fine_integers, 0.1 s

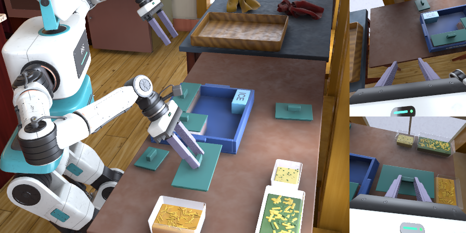R 503 -349 88, 56 -15 -81, -26 -96 0, 44. L 426 345 172, 52 -20 -83, -35 -94 1, 73. Base. Camera 496 -1322 839, -4 85 -53, 100 1 -6
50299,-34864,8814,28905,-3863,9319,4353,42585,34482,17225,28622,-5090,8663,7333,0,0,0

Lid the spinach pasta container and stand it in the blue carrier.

53606,-37676,10314,28829,-3968,9377,3333,42599,34480,17217,28623,-5091,8658,7333,11,-6,-2
